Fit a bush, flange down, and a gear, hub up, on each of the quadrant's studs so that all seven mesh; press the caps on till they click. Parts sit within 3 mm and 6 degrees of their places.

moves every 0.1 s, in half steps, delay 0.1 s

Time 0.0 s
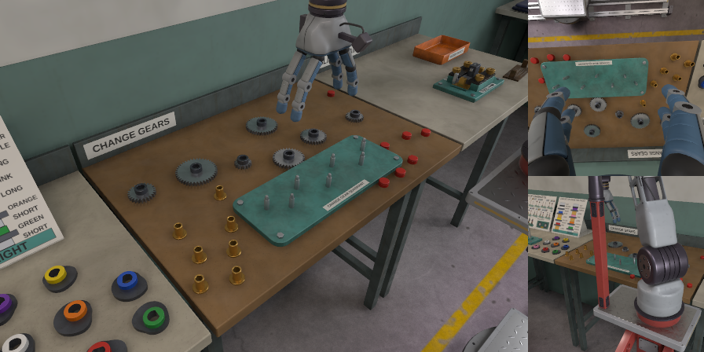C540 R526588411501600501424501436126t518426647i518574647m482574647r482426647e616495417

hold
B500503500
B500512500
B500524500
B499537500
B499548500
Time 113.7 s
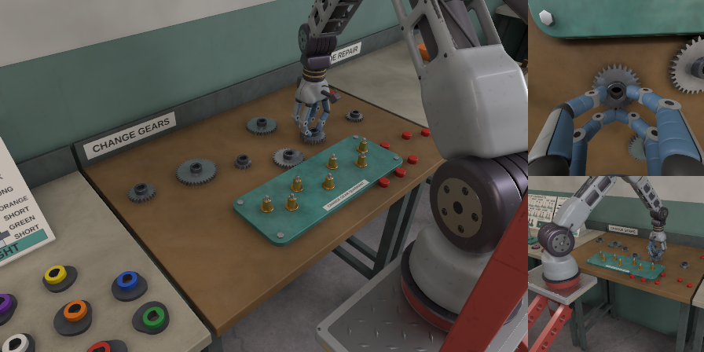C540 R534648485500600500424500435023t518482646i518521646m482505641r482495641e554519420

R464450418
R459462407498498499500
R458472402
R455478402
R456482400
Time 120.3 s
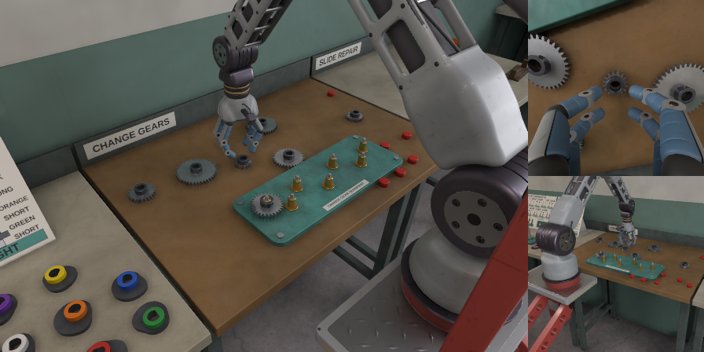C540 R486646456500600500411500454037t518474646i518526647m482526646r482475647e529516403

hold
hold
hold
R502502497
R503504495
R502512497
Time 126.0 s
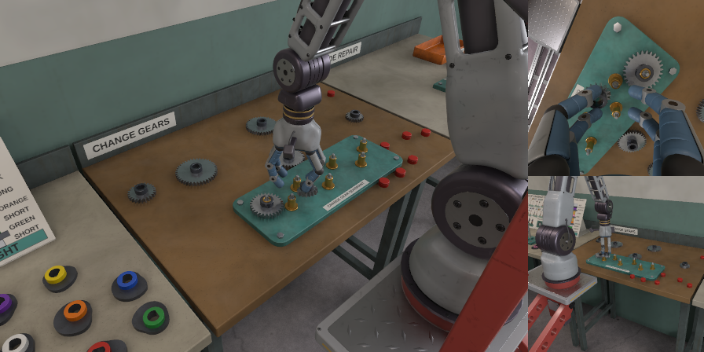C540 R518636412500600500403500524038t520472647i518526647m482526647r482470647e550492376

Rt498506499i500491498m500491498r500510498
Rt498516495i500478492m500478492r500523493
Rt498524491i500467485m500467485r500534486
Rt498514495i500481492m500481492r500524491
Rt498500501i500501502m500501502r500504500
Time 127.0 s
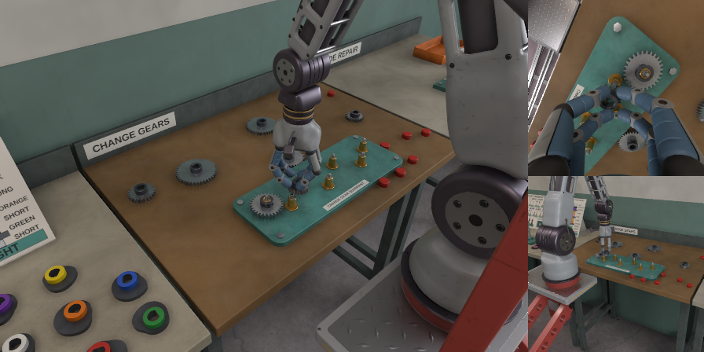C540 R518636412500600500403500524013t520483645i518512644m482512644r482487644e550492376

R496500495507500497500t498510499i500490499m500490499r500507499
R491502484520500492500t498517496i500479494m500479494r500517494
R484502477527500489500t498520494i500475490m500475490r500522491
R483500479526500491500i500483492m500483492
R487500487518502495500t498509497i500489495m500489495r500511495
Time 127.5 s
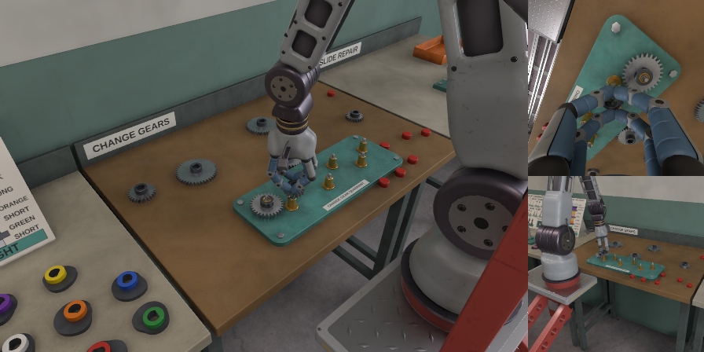C540 R516637409506599513403502523000t520491644i518504642m482504642r482493643e547491372

R494500494511502498500t498504499i500494498m500495498r500506498
R499500497t498501500i500497500m500498500r500502500
Ri500498500m500499500r500502500
Rt498500500i500500501m500500501r500501500
Rt498500500i500501501m500501501r500500501
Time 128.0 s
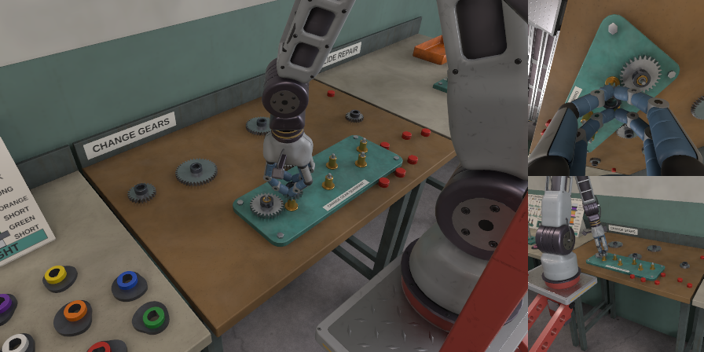C540 R515637408507598520403502524000t520491645i518505644m482505644r482491645e545491369

Rt498500501i500502501m500502501r500499500
Rt498498501i500506501m500505501r500499500
Rt498497501i500506501m500506501r500499500
Rr500499500
hold
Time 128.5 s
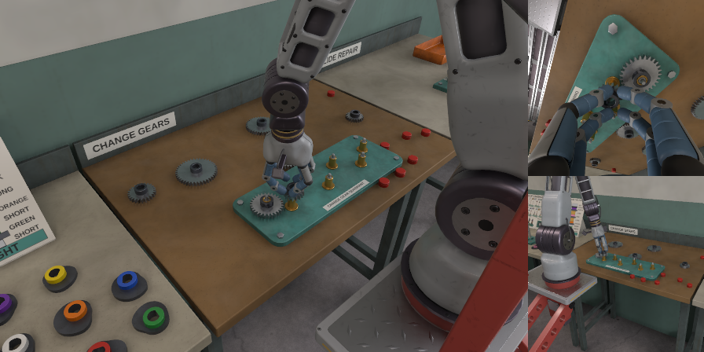C540 R515637408507598520403502524006t520489646i518510645m482510645r482488646e545491369

R500500500501494503500i500502501m500502501
R500502500503486509500
R501504498502484511500t498499500
R499506497501490506500
R500508500
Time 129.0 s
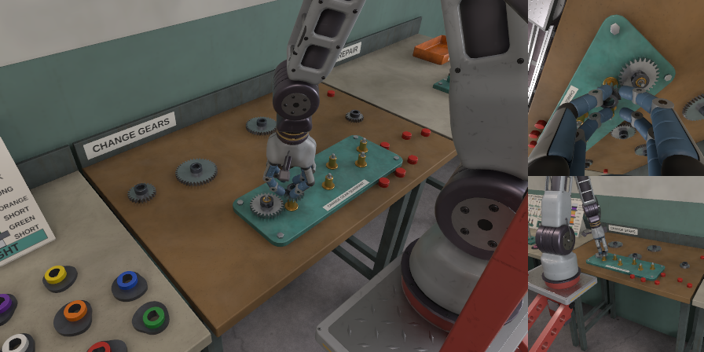C540 R515637408500598521401497516009t520487646i518512646m482512646r482487646e547490369

R500510500
R500512500
R500516500
R500520500
R501518498
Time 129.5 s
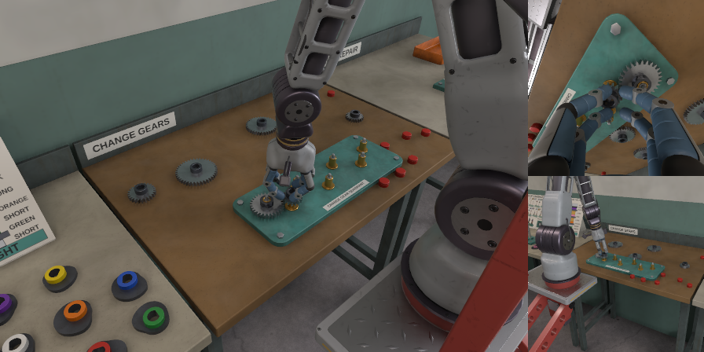C540 R515640408500598521401497516009t520488645i518512646m482512646r482487646e544492370

R501516498
R500516500
R500514500
R500510500
hold
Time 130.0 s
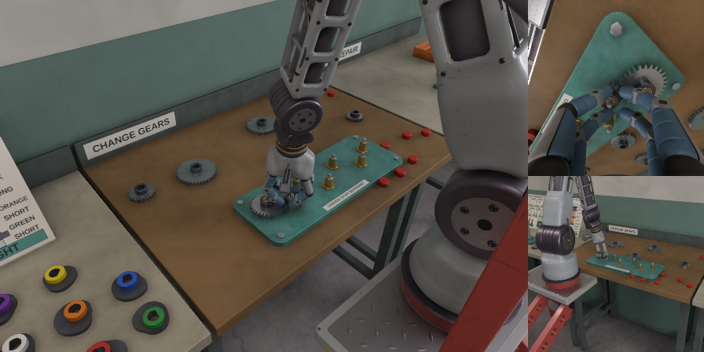C540 R515644408500598521401497516008t520488645i518512646m482512646r482488646e540494373

hold
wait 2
Rt500492499i500505499m500505499r500496499
Rt500494498i500505500
Rt500494498i500506500m500505500r500496499
Rt499492499i500507501m500507501r500496499
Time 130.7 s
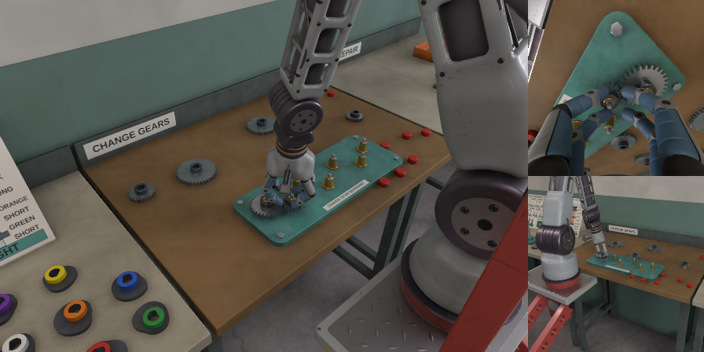C540 R515645408500598521401497516018t520482644i518516646m482516645r482486645e540494374

Rt500489501i500507501m500507501r500495500
Rt500492502i500507500m500507500r500493501
Rt500497502i500507500m500507500r500492501
Ri500508501m500506500r500492501
Rt500501501i500510502r500492501
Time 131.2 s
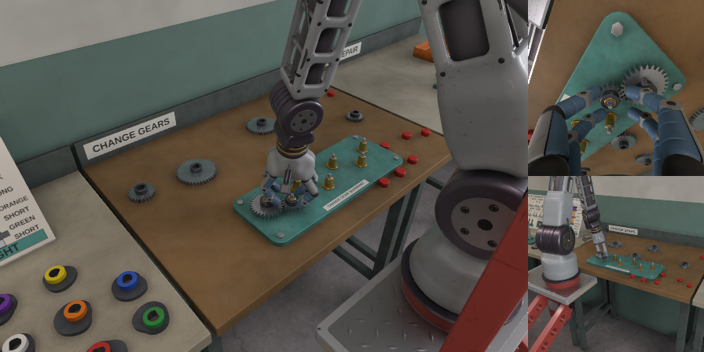C540 R515645408500598521401497516033t520472645i518521645m482526646r482477645e540494374

R499502502
Ri500510502
hold
R499500502t499500500i500504501m500499500r500501500
R502494501i500502501r500500501
R504486501t499504499i500496499m500493498r500506499
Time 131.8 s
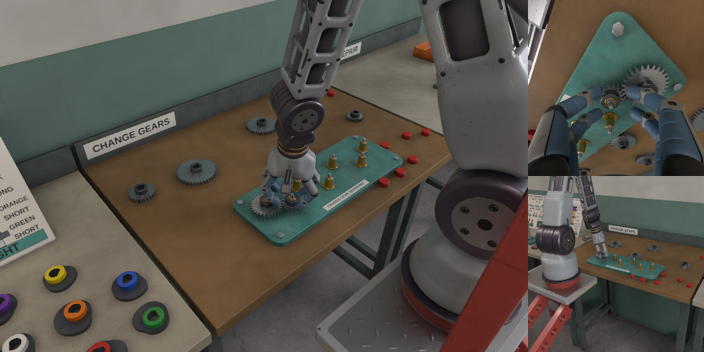C540 R516645408500598521401497515034t520473646i518523645m482529646r482471646e540494374

R506476499t499511497i500486496m500484496r500515496
R502472501496500499500t500516495i500478492m500477492r500523492
R498476511493498500500t500496502i500508502m500505502r500497502
R495484525493496500500
R490488554494492498500
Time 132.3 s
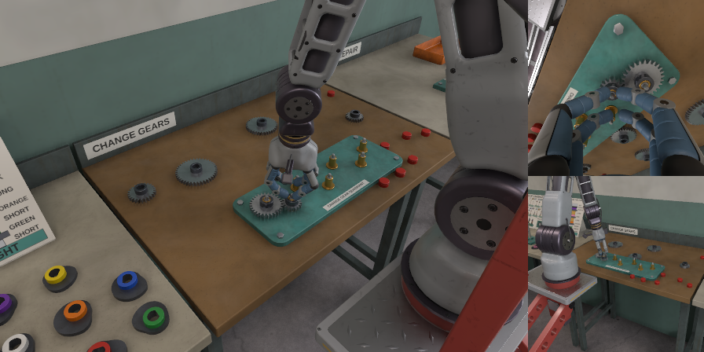C540 R516639408500598519401497515010t519484643i518510642m482512642r482487642e546491371

R485492579494486498500
R479494602495478497500
R478496611495474497500
R476498617495470497500
R478500618495466497500
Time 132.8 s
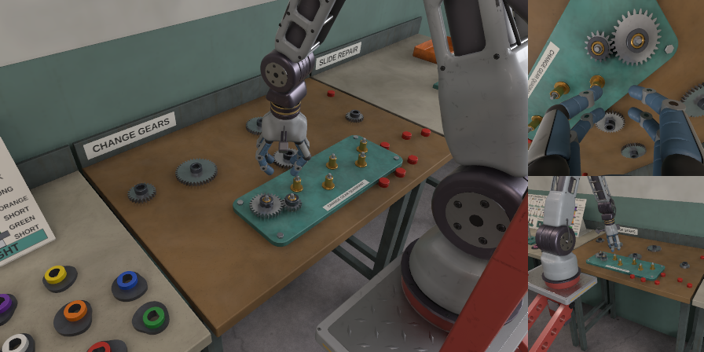C540 R512637429500599513400500502036t519474647i518526646m482526646r482475647e545495381

R478500618496464495500
R478502618496464495500
R476504617495464497500
R476506617495464497500
R478506615495464497500
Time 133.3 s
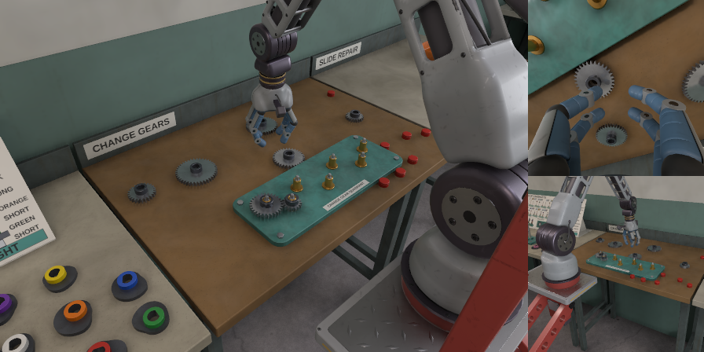C540 R506638459500600508404502471036t519474647i518526646m482526646r482475647e541506399

R478508615496466499500
R478510615496468499500
R476514614496472499500
R479518602496476499500
R483522585497482501500
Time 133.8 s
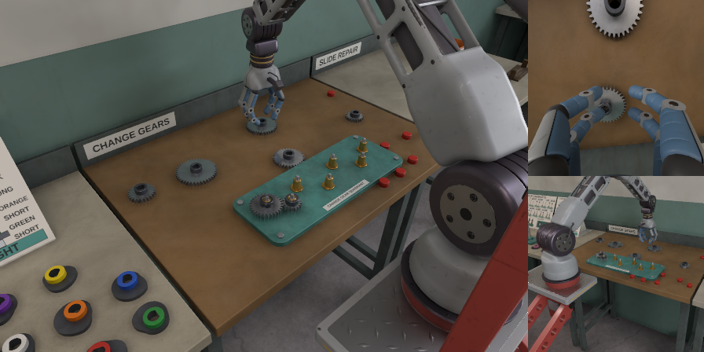C540 R500640488500600502417501445036t519474647i518526646m482526646r482475647e537524418

R490522558499490502500
R492522533500494500500
R497514512
R498510503
hold
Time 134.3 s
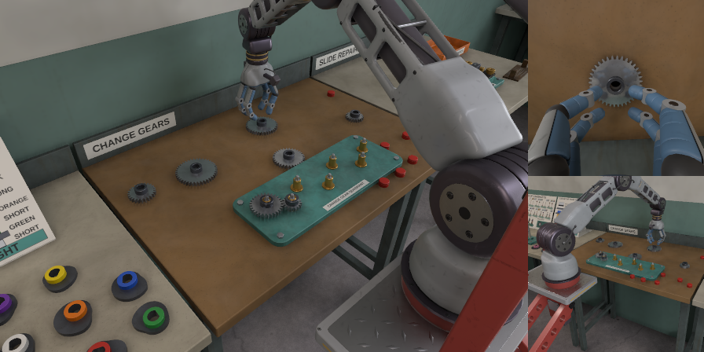C540 R498645502501600500422500437036t519474647i518526646m482526646r482475647e535539427

R500502500
hold
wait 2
R501508498
R504518498
R503524499
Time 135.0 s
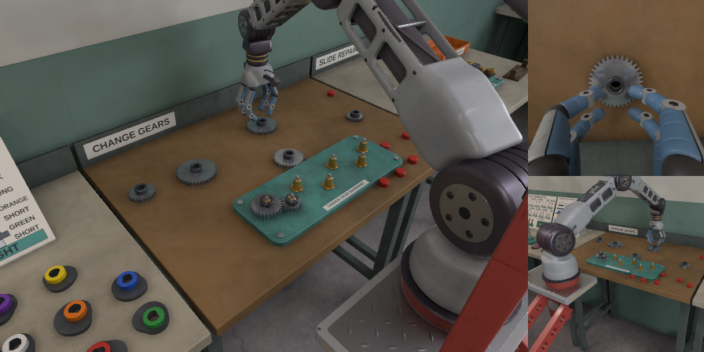C540 R498646502500600500422500437036t519474647i518526646m482526646r482475647e535539427

R500520500
R500514500
R500508500
hold
hold
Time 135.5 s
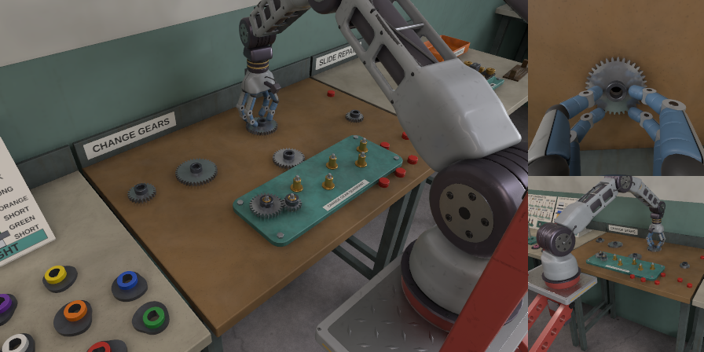C540 R498651501500600500422500437036t519474647i518526646m482526646r482475647e535541428

hold
R500500500t500504500i500497500m500497500r500504500
R500502500t500508500i500493500m500493500r500507500
Rt500510500i500490500m500490500r500510500
R500502500t500506500i500495500m500495500r500505500
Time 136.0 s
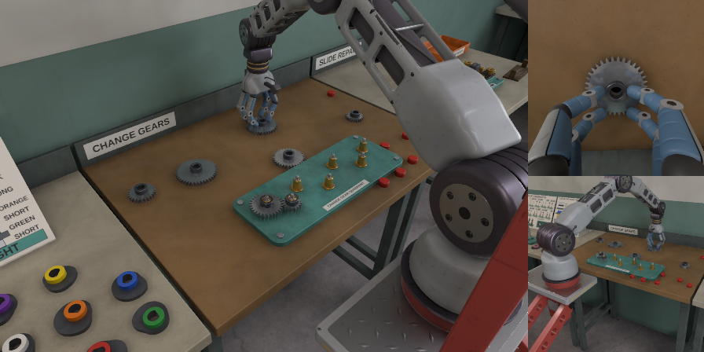C540 R498651502500600500422500437027t519479647i518522647m482522646r482479647e535541428

Rt500500499i500501500m500495500r500505500
Rt500508497i500490497m500493498r500507497
Rt500519493i500475490m500479491r500522490
Rt500528487i500462481m500468482r500532481
Rt500530485i500460478m500472482r500528482
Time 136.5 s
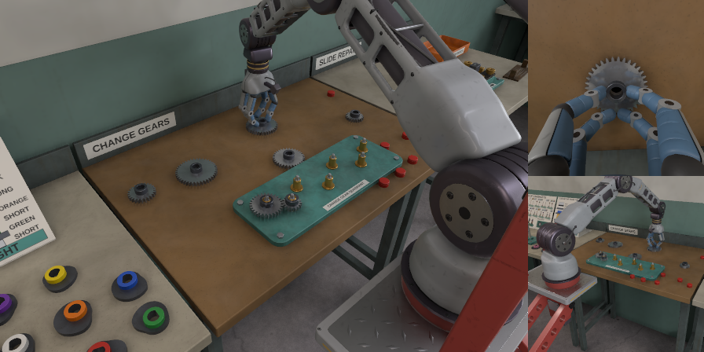C540 R498651502500600500422500437024t519481647i518521647m482506642r482495642e535541428

Ri500459477m500475484r500525484
Rt500530485r500524485
R498498499
R501484496
R505466486
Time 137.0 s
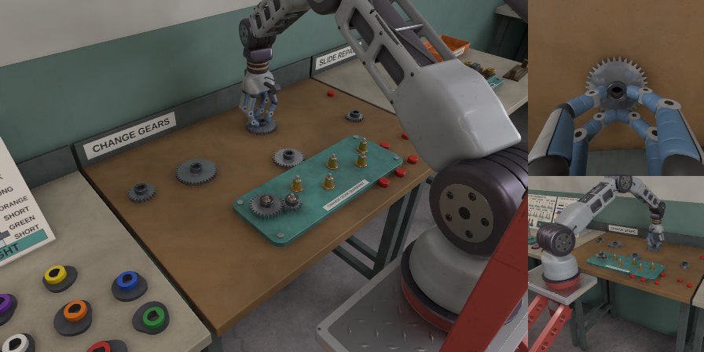C540 R498651501500600500422500437023t519482647i518521646m482506642r482496641e535541428

R511446462
R517438432
R524444408500498500500
R529458396
R532472391
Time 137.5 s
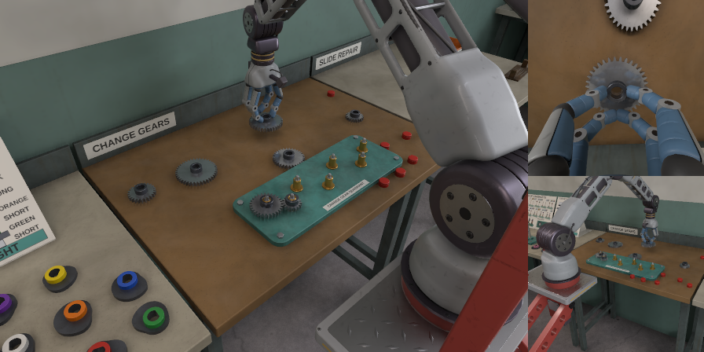C540 R502639486500600501423501436023t519482647i518521646m482506642r482496641e538525418

R531476390498498499500
R529482389
R529486389
R532490389497498501500
R532490389
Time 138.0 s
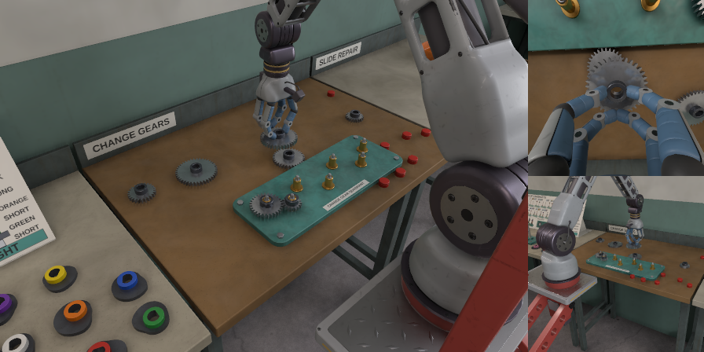C540 R510635458500600501424501435023t519482647i518521646m482506642r482496641e544506401

R531494390498498499500
R529498396
R524500410498498499500
R520502427
R514506451
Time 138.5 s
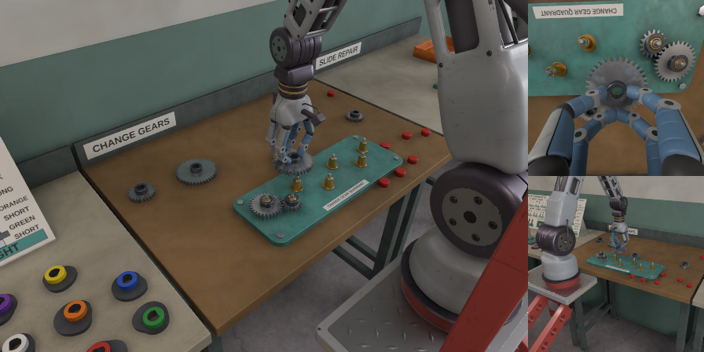C540 R517634432500600501425500434023t519482647i518521646m482506642r482496641e549496386

R508508474
R503506492
R499502497498500499500
hold
R500498500
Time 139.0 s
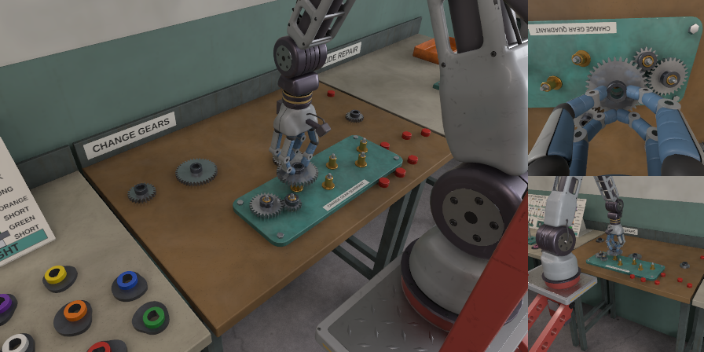C540 R519636427500600500425500434023t519482647i518521646m482506642r482496641e549495383

hold
hold
hold
R500502500500494500500
R502506501500488500500
R502512501
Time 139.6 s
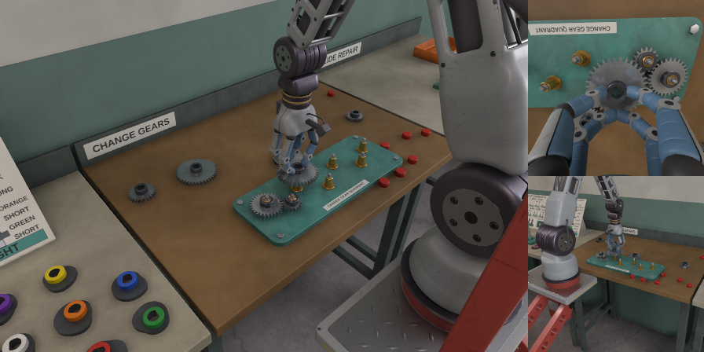C540 R519637427500600500426500433023t519482647i518521646m482506642r482496641e549495384

R500514500498496499500
R500512500
R500510500
R500512500
R500516500
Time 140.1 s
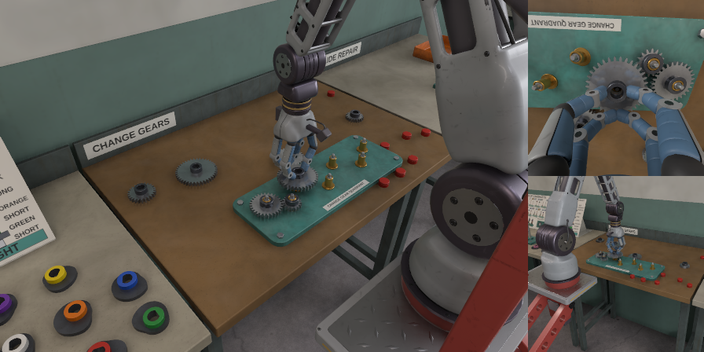C540 R519640427500600500429500430023t519482647i518521646m482506642r482496641e547497386

R500516500
R500514500
R500514500
R501514498
R501514498
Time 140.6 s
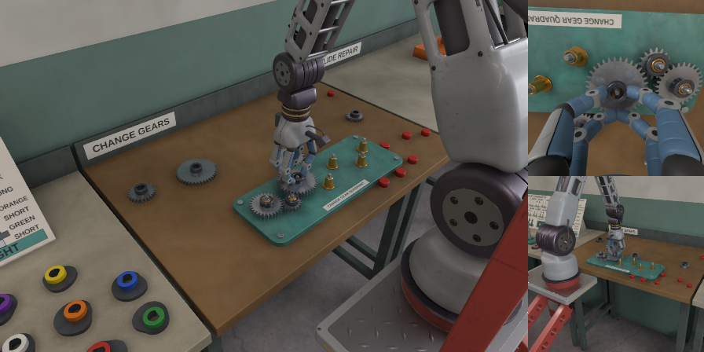C540 R519644427500600500429500430023t519482647i518521646m482506642r482496641e545499389

R500508500
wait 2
R500500500
hold
Rt500522490i500467485m500481489r500519489
R500498500t500508497i500488496m500493497r500507497
Rt500499500i500500501m500500501r500500501
R500498500i500501500m500501500r500499500
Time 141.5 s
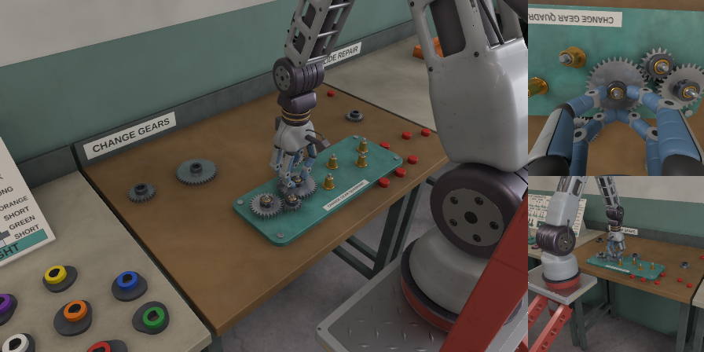C540 R519646427500600500429500430024t519482647i518521647m482506642r482496642e544500391

hold
Rt500500499i500500499m500500499r500500499
Rt500498499i500502499m500502499r500498499
Rt500494500i500506500m500510502r500490502
R500496500t500493500i500507500m500514503r500485504
R500486500t500496500i500503500m500513503r500485504
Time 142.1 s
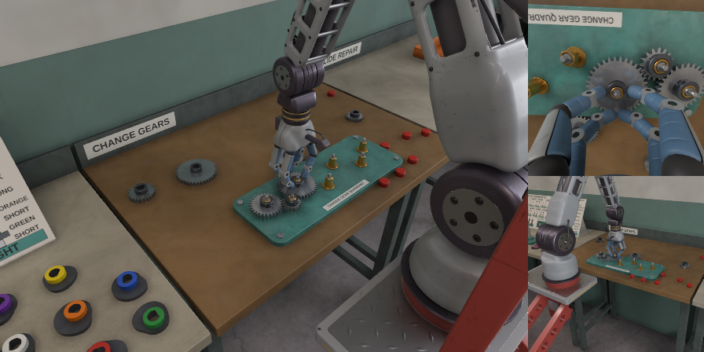C540 R519646427500600500429500430032t519477646i518526647m482511643r482491642e544500390

R500476500m500509502r500490502
R491476499i500498500r500494501
R478482500i500497500m500503501
R452488499
R426492498
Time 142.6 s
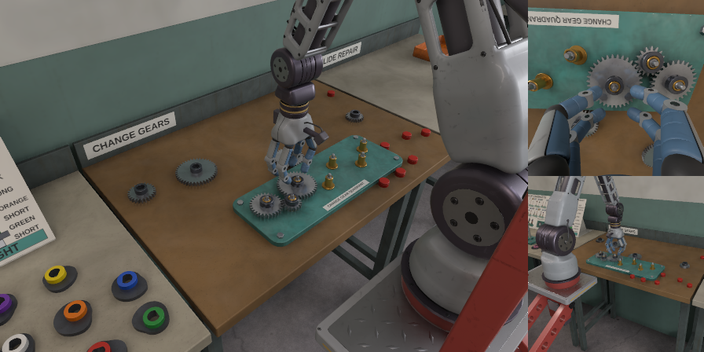C540 R517641427500600500429500430038t519473646i518528647m482525646r482475646e546498387

R403496497r500499500
R392496499500502500500
R386496498
R386498498
R386500498501500503500
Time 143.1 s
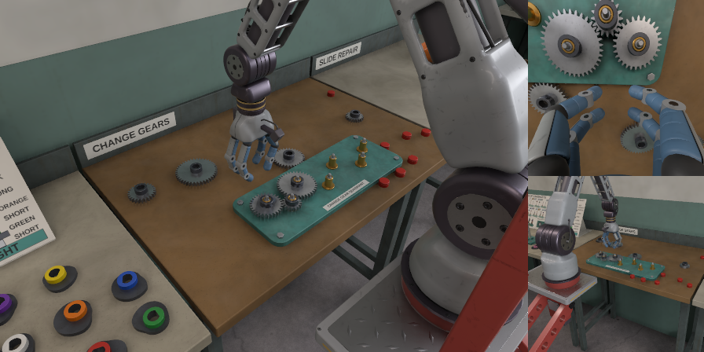C540 R493640427501600500428501430037t519473646i518526647m482526647r482474646e534502386

R386502498501502503500
R386502498
R386502498
R386504498
R386506498499502502500
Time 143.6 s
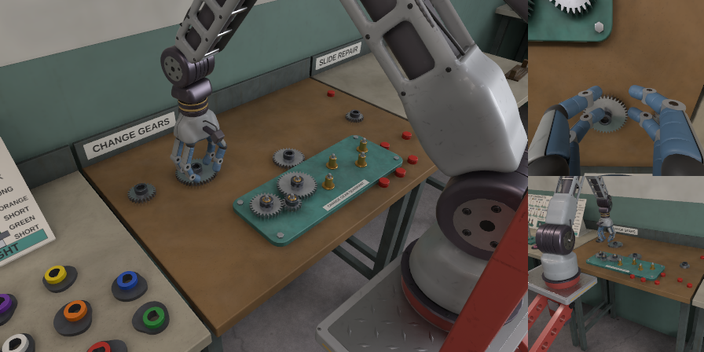C540 R463640426500600500427501431037t519473646i518526647m482526647r482474646e518511386

R387508499
R390510498
R403512497
R419514498
R445516499
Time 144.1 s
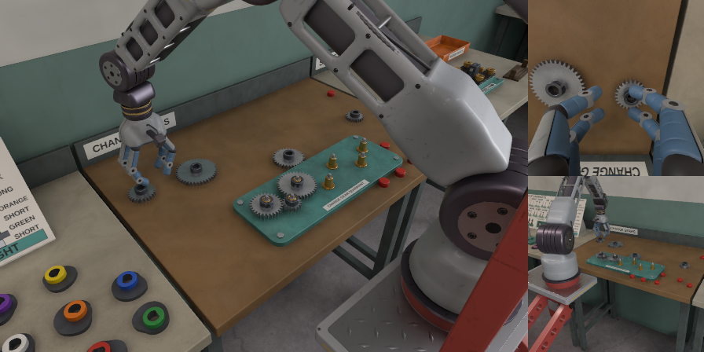C540 R435642426500600500427500432037t519473646i518526647m482526647r482474646e503526386

R468518500
R486512500
R494506501
R500504500
hold
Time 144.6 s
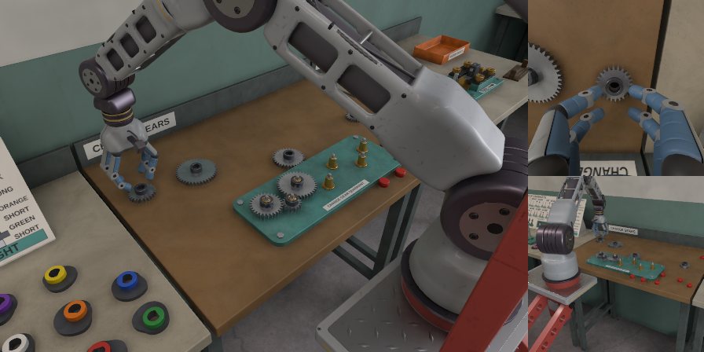C540 R427646426500600500427500432037t519473646i518526647m482526647r482474646e498533386

hold
hold
hold
R502508501
R503516502
R502522501
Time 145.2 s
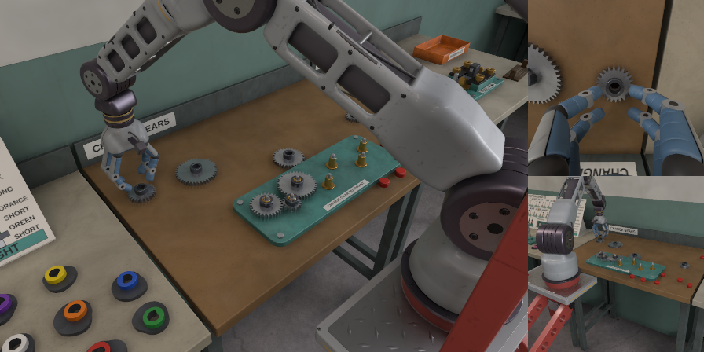C540 R427647426500600500427500432037t519473646i518526647m482526647r482474646e498534387

R500520500
R499516502
hold
R500504500
hold
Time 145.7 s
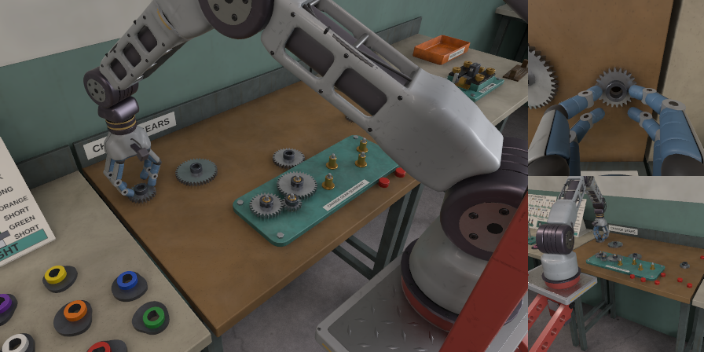C540 R427651426500600500427500432037t519473646i518526647m482526647r482474646e497536387

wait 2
Rt500501500i500498500m500498500r500501500
R500502500t500505500i500495500m500495500r500505500
Rt500508500i500492500m500492500r500508500
Rt500510500m500495500r500510500
R500502500t500501500i500495500m500495500r500504500
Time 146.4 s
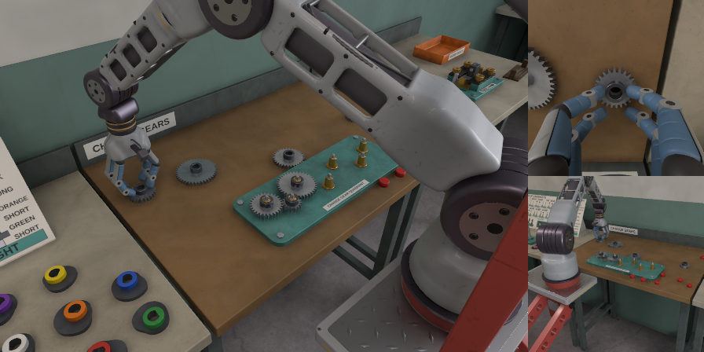C540 R427651426500600500427500432027t519479647i518521647m482520647r482480646e497536387

Rt500498500i500500499m500495500r500504500
Rt499511496i500484494m500486495r500513495
Rt499523491i500470487m500473487r500526487
Rt500530485i500461478m500467479r500533479
R500500500t500528486m500476484r500524485
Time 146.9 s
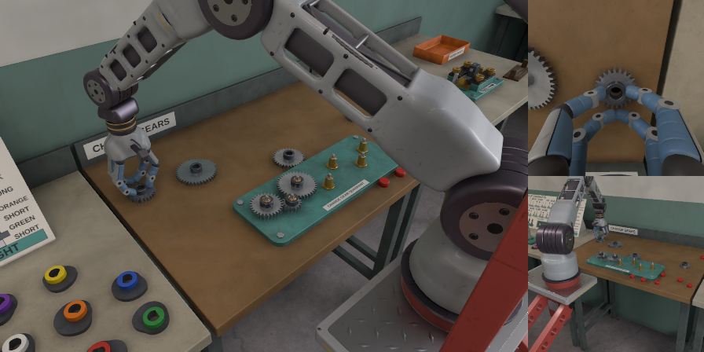C540 R427651426500600500427500432023t518481646i518520646m482505642r482495642e497536387

R504484501t500529486i500460478m500476485r500524485
R514468500t500528486
R542452502
R571450502
R594454503500502500500
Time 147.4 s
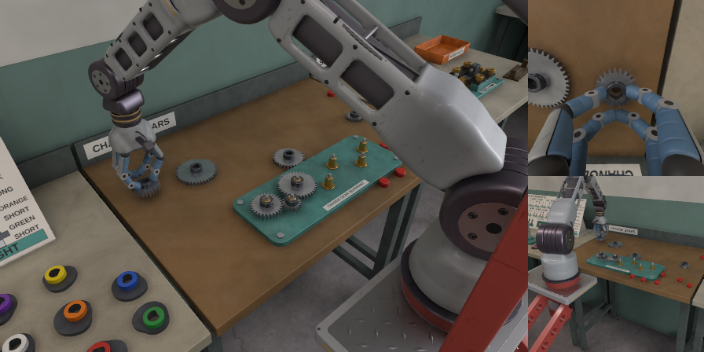C540 R433645426500600500427500432022t518482646i518520646m482505642r482495641e500531387

R604466503
R611474503
R613478504
R611482503
R611484503499502497500
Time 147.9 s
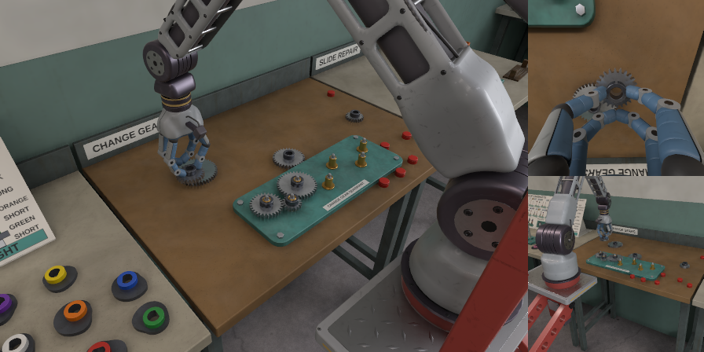C540 R460637427499600500426499432022t518482646i518520646m482505642r482495641e517513385

R611488503
R613490504
R613492504
R613492504
R611494503
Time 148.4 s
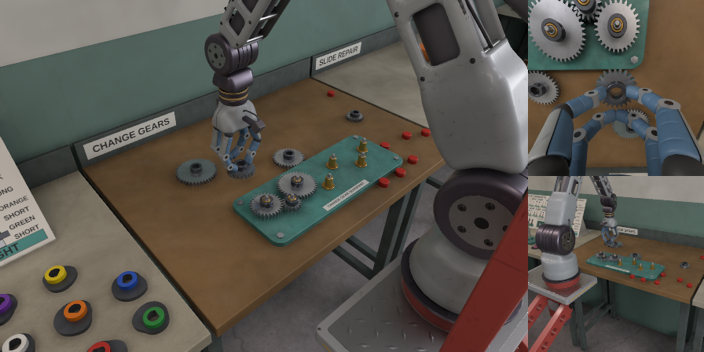C540 R489635428500600500426500433022t518482646i518520646m482505642r482495641e533501384

R611494503501502498500
R614496502
R614498502
R609500503
R601500503
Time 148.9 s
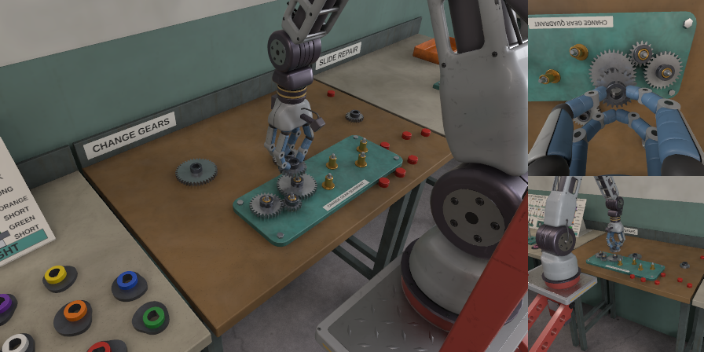C540 R519634428500600500425500434022t518482646i518520646m482505642r482495641e549494383

R588502502
R571504502
R545506501
R524508500i499459478
R509506501i499459478
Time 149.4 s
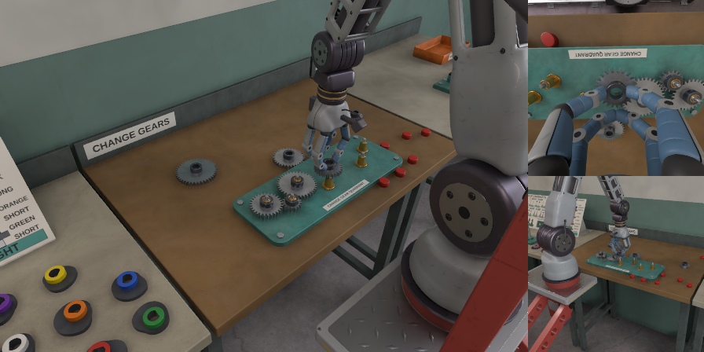C540 R537635429500600500425500434022t518482646i518520646m482505642r482495641e558492383

R503504502i499459478
Ri499459477
Ri499459477
Ri499459477
Ri498459477
Ri498459477
Ri498459477
R500500500i498459477
R500504500i498459477
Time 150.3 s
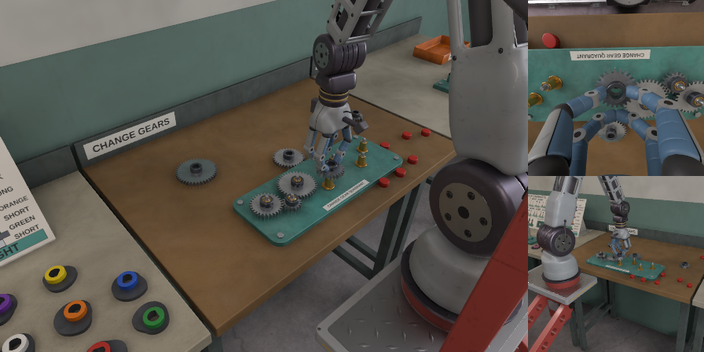C540 R537636429500600500425500434022t518482646i518520646m482505642r482495641e558492384

R501510498i498459477
R501514498i498459477
R500516500i498459477
R500514500i498459477
R500512500i498459477
